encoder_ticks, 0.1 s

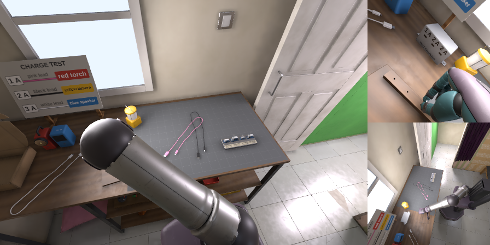R joints -51 55 -21 95 -2 -2 30, 546 320 47, 0 0 -100, 96 27 0, 0, tips 15 39 125, 16 53 126, 7 44 72, -10 41 64, -21 40 58. Torso joints 704. Base. Camera 19 135 808, 65 -18 -74, -26 -97 0
1465,2675,1811,3126,2031,2028,2389,0,15,39,125,16,53,126,7,44,72,-10,41,64,-21,40,58,704,0,0,2048

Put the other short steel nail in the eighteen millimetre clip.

1464,2652,1810,3132,2028,2044,2385,0,15,41,124,17,51,126,7,44,72,-10,41,64,-22,40,59,704,0,0,2048
